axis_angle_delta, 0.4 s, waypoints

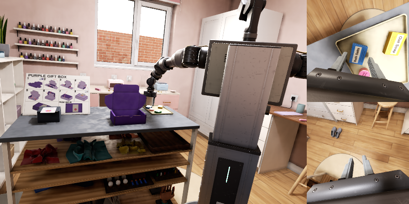R 472 -228 892, 54 -19 -82, -33 -94 1, 26. L 514 651 840, 0 0 -100, 13 -99 0, 63. Base. Camera -996 120 1238, 93 30 -23, 33 -94 9

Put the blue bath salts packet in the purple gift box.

right position: -0.1 0.0 0.0; rotation: 0.96 0.26 0.14 0.1
left position: -0.2 0.0 -1.9; rotation: 0.92 -0.16 -0.36 0.2
base: 0.0 0.0 0.0
